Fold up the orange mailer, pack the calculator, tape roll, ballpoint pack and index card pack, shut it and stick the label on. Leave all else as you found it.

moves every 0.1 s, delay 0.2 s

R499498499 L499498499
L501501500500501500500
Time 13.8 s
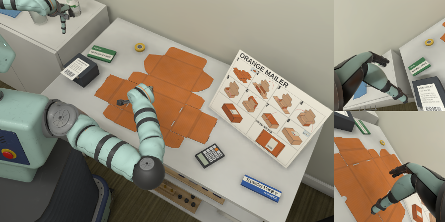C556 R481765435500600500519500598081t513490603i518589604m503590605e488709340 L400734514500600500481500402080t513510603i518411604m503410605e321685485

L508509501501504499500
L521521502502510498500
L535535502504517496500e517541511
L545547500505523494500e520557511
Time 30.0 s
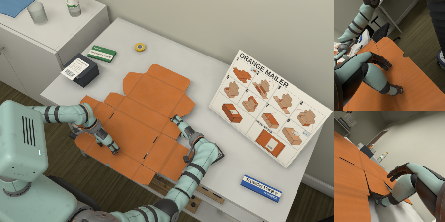C556 R511803431462574555458433562054t513506605i518572605m503572605e499781334 L440809411500600500412500548054t513494605i518428606m504428605e349774426

L531497540501493500500
L527501534501494500500e528497499
Rt500501499 L518506522501496499500
L509509511
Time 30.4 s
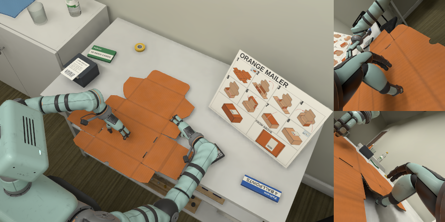C556 R511803432462574556458433561054t513506605i518572605m503572605e499782334 L452804425500600500408500539054t513494605i518428606m504427605e359768430

L503509504
L500507501
L499507499
L499507499500500500500
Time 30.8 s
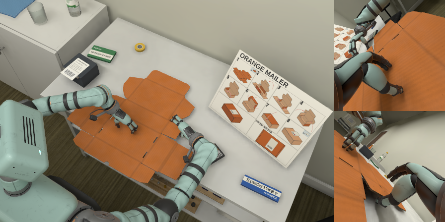C556 R511803431462574556458433561054t513506604i518572605m503572605e499781334 L457807432500600500407500536054t513494605i518428606m504427605e365770428

hold
Rt500501501
Rt501501501 Lt501499500
hold
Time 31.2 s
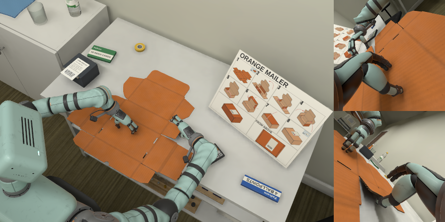C556 R511803431462574556458433561054t512506604i518572605m503572605e499781335 L457808432501600500407501536054t512494604i517428605m503428605e365770428

hold
R494487504497500498500t501502500
R488477508493500496500 Lt501498501i501499500m500499501
R481473511492500495500t501503500
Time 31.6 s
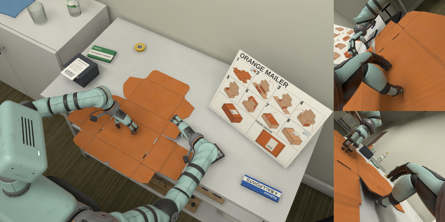C556 R511802431463575555458434562055t513505605i518572605m503572605e499781334 L457808432501600500407501536054t512495604i518428605m503428605e365770428

R475475515492500494500
R471483519490500493500
R467491522489500493500 Lt501497500i500498500
R466502522488500492500 Lm500498501
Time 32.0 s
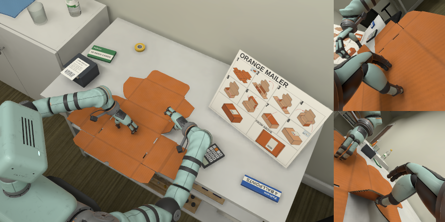C556 R502793437470584545453446570054t513506605i518572605m503572605e501778337 L457808432500600500407500536054t512495605i518428605m504428605e365770428

R468511521488500492500 Li500501500m500500501
R473519517490500493500 Lt501493500i500505500m500502500
R480524513492500494500 Lt501492500i500506500m500503500
R487521508495500496500 Lt500493500i500505500m500502500
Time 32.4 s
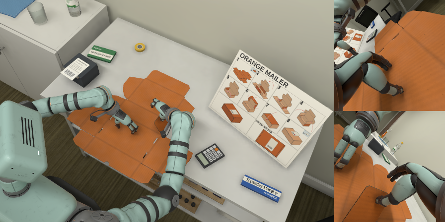C556 R488796446480594529448465578053t513506605i518572605m503572605e497773347 L457808432501600500407500536054t513494605i518428605m504428605e365770428

R493515504497500498500t500501500 L498505499t500494500i500504500
R498508501498500499500 L497496499t500496500i500502500m500501500
R500500498499501499500 L494485501500498499500t500498500i500501500m500501500
R503483489501503500500 L480479516498489490500t500502500i500497500m500499500
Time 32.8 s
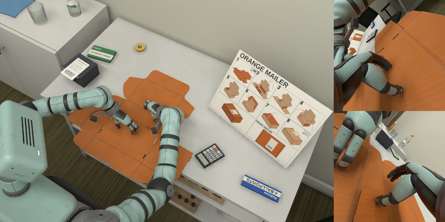C556 R484804449485596522446473580053t513507605i518572605m503572605e494773350 L457808432500600500407500536053t512494605i518429605m503428605e365770428

R505465476502504501500 L463481532496480481500t500503500
R496465457499500499500t500499500 L455484544496474474500
R485477442495494497500 L454488553498472470500m500499500e443527467
R474494438493488496500t500499500 L461495562501473467500e465532460
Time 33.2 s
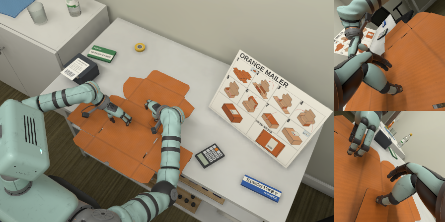C556 R485797444486596522449474582052t513508605i518572605m503572605e499774345 L449802439515599498403515520051t512492605i518428605m504428605e351772428

R465508440492484495500t500499500 L471504567503474467500e492534461
R459516443491482494500 L486511561505479472500e521531470
R457520447491481494500 L500514549506484478500
R460523458492482494500 L504510527504491488500
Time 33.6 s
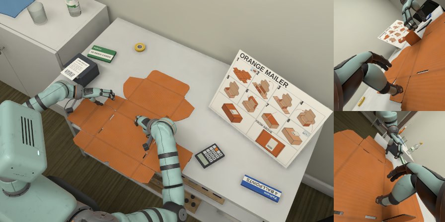C556 R475793419491599513436484575053t513507605i518572605m503572605e506778329 L434798465557581512420559484053t512494605i518428605m504428605e335784413

R465525470494484495500e490510499 L502504507502496496500
R478521484496490497500 L500499499501498499500
R491516494 L500498498501499499500
R498514498 L502499498
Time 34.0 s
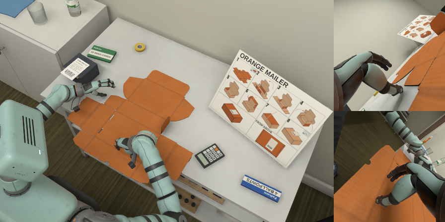C556 R457805400500600501417499556053t513507605i518572605m503572605e504782324 L435802479570567525437574478053t512494605i518428605m504428605e346791407

R500512499 L503499498500500499500
R501507499 L507499495500502499500
L510499493500504500500
L512498492500504501500
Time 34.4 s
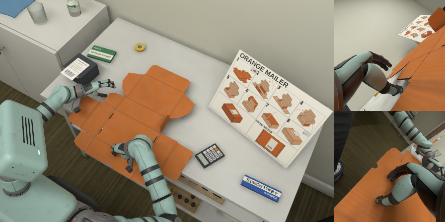C556 R456811399500600500416500555053t513507605i518572605m503572605e502784323 L436802479571566525438575478053t512494605i518428605m504428605e346791406

R500497500 L511498492500504502500
R502485506500501500500 L507498494
R506473514500503500500 L502498498500501500500
R513478531500506500500e501487526 L500498499
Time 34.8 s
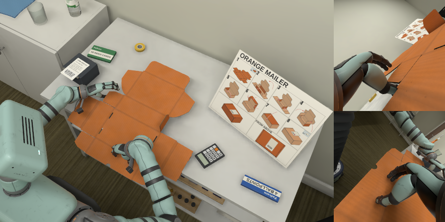C556 R456811399500600500416500555053t513507605i518572605m504572605e502784323 L441802476571567521436574481053t512494605i518428605m504428605e349791407

R519490545500508500500e493490532
R520498546501507500500e491491531
R518502539501506499500e491492526 Lt501500500
R512505526501504499500
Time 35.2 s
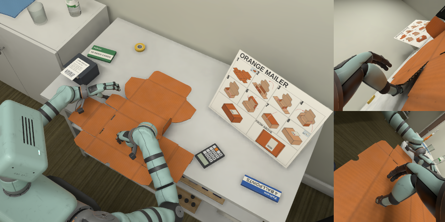C556 R461803412500600499421500561053t513507605i518572605m503572605e503778334 L441802475572567521436574482054t512494605i518428605m504428605e349790407

R506508514
R502509505
R500508500 Lt500499500
R500507499
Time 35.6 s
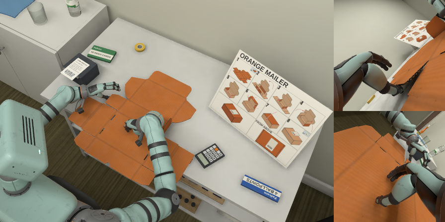C556 R467806425500600499424500565053t513507605i518572605m503572605e500776342 L441802475572567520436574482054t513494605i518428605m504428605e349791407

R500507499
hold
R501507498
hold
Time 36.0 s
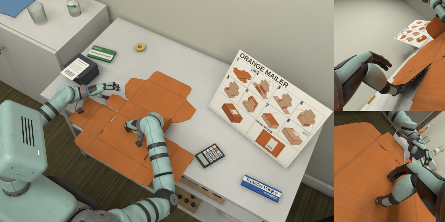C556 R467808425500600501424500566053t513506604i518572605m503572605e499777342 L441802475572567521436575482054t513494605i518428605m504428605e349791407

Rm500501501
Rm500502501
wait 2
L501498500
Lt501498499
L501498499
hold
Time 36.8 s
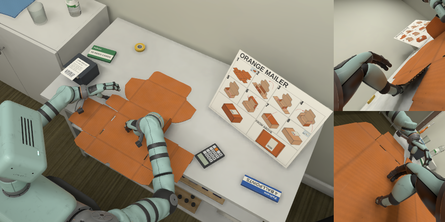C556 R467808425500600501424500566053t513506604i518572605m503572605e499777342 L441802475572567521436575482054t513494605i518428605m504428605e349791408

Ri500501501 Lt500498500
Rm500503502
L507491496499503503500t500499501
L515481491498507507500
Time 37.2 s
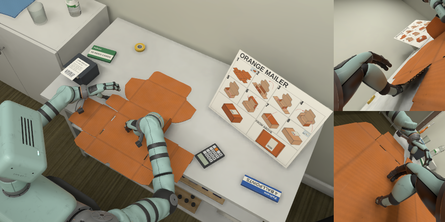C556 R467808425500600501424500566053t513506604i518572605m503572605e499777342 L441802475572567521436575482053t513493604i518428605m504428605e349791408

L521476487498512512500
L526475484498515515500
L532480481498517517500
Ri500502500m500504501 L535489479499519519500t502498500
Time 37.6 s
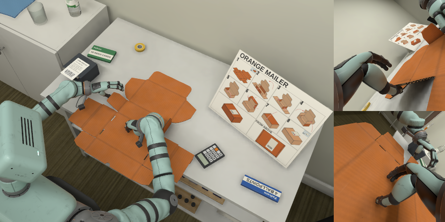C556 R467808425499600501424499566053t513506604i518572606m503572605e499777341 L448795470564576510425565490053t512494604i518428605m504428605e350781419

Ri500502499 L535499478500515518500
L534508479501509517500
L530517482501504514500
Rm500504501 L524523486501501511500
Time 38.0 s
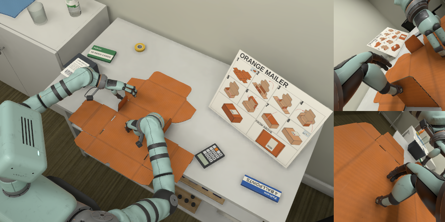C556 R467808425499600501424499566053t513506604i518572606m504572605e499777341 L461792462545589497411545507053t512494604i518428605m503428605e361771428

Ri500499500 L516522491501500508500
Rt500500501 L508517495501500505500t501500500
Rm500504501 L503509498
L500502499500500501500
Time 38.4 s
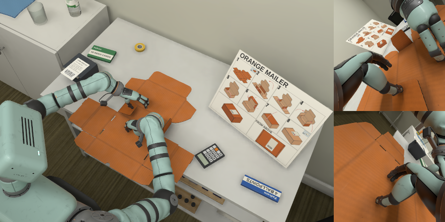C556 R467808425500600501424499566054t513506604i518574605m504572605e499777341 L471802456528596497405528511053t513493604i518428605m503428605e373768428

L492488498500498500500
Rt500498500m500503501 L482470497500495498500t501500501
Rt500502500i500497500m500499500 L470465487500493498500
Rt500506499i500494500m500497500 L460470475499492499500
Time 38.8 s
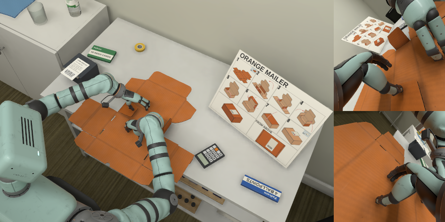C556 R467808425500600500424500566053t513507605i518573605m504572605e499777342 L470802455526597498404526511052t513493604i518428605m504428605e373767428

Rt500510499i500492500m500496500 L459484462499493497500t499500500
Rt500509499i500494500m500497500 L463500453499496495500
Rt500507500i500496500m500498500 L466508449499498495500t499501499
Rt500505500i500498500m500499500 L466510448499498494500
